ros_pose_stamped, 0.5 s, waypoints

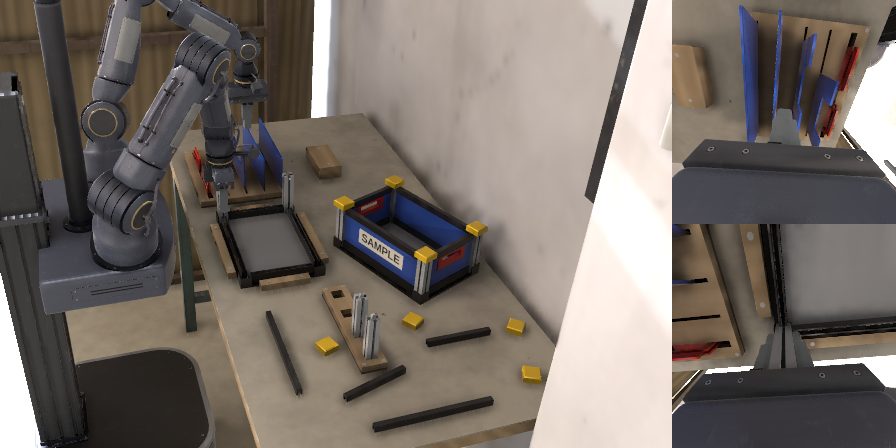R 319 51 36, 1 0 -100, -2 -100 0, 24. L 440 279 146, 0 0 -100, -100 0 0, 0. Base. Camera 6 -1637 1086, 29 79 -54, 95 -32 4
right_pose: {position: {x: 0.3186, y: 0.0511, z: 0.0360}, orientation: {x: 1.000, y: -0.008, z: 0.003, w: 0.000}}
right_gripper: {position: 0.0237}
left_pose: {position: {x: 0.4401, y: 0.2786, z: 0.1462}, orientation: {x: 0.708, y: -0.706, z: -0.001, w: 0.000}}
left_gripper: {position: 0.0000}
base: {forward: 0.0000, left: 0.0000, turn_left: 0.000}

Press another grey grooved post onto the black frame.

right_pose: {position: {x: 0.3191, y: 0.0508, z: 0.0370}, orientation: {x: 1.000, y: -0.003, z: -0.001, w: -0.001}}
right_gripper: {position: 0.0447}
left_pose: {position: {x: 0.4390, y: 0.2782, z: 0.1468}, orientation: {x: 0.708, y: -0.707, z: 0.001, w: -0.001}}
left_gripper: {position: 0.0003}
base: {forward: 0.0001, left: 0.0002, turn_left: 0.000}
